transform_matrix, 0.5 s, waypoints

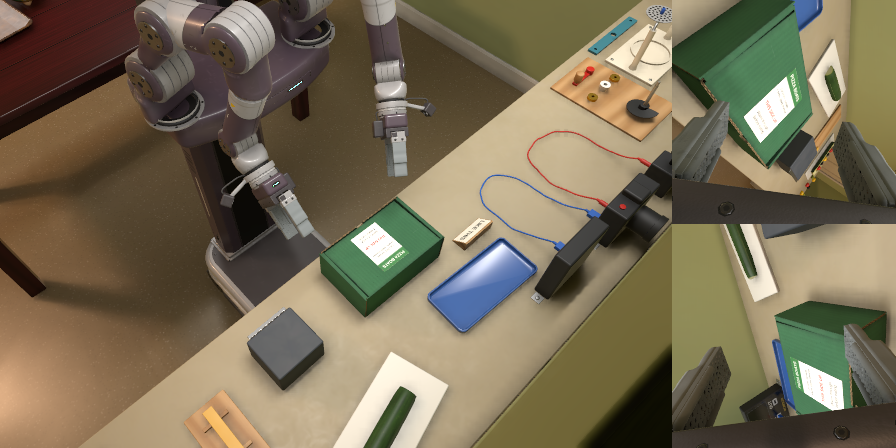R 411 -150 1036, 79 -2 -61, -61 2 -79, 94. L 441 117 1036, 62 -45 -64, 51 -38 77, 86. Base. Camera 935 -500 1985, -42 37 -83, 67 74 -1
right matrix: -0.030 -0.609 0.793 0.411 -1.000 0.021 -0.022 -0.150 -0.003 -0.793 -0.609 1.036; gripper: 0.094
left matrix: 0.594 0.513 0.619 0.441 0.804 -0.384 -0.454 0.117 0.005 0.768 -0.641 1.036; gripper: 0.086
base: 0.000 0.000 0.000

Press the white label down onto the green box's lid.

right matrix: -0.031 -0.609 0.793 0.411 -1.000 0.021 -0.022 -0.150 -0.003 -0.793 -0.609 1.036
left matrix: 0.595 0.516 0.616 0.431 0.804 -0.390 -0.449 0.153 0.009 0.762 -0.647 1.055; gripper: 0.094
